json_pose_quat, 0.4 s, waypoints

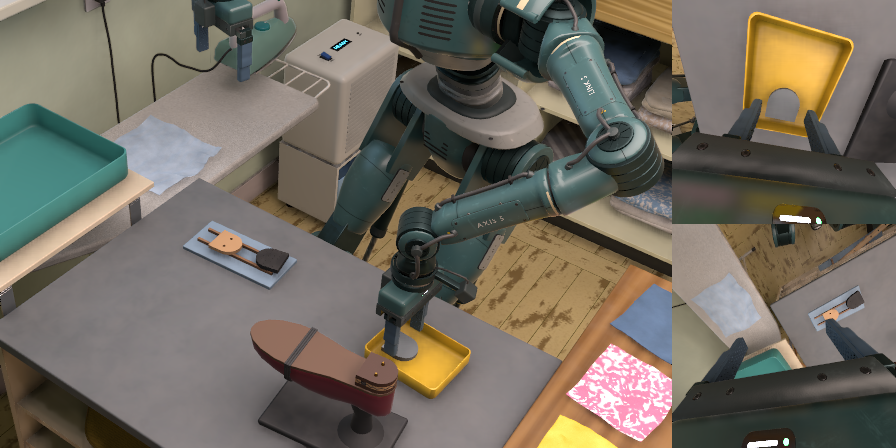R 375 -190 282, 0 0 -100, 0 100 0, 110. L 391 318 39, -1 1 -100, 98 19 -1, 60. Camera 1206 1000 1132, -53 -56 -64, -76 65 6
{"right": {"position": [0.375, -0.190, 0.282], "rotation": [0.000, 0.000, -1.000, 0.000], "gripper": 0.110}, "left": {"position": [0.391, 0.318, 0.039], "rotation": [0.004, -0.635, -0.772, 0.000], "gripper": 0.060}}

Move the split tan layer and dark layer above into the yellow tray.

{"left": {"position": [0.474, 0.367, 0.173], "rotation": [0.002, -0.595, -0.803, 0.001], "gripper": 0.062}}
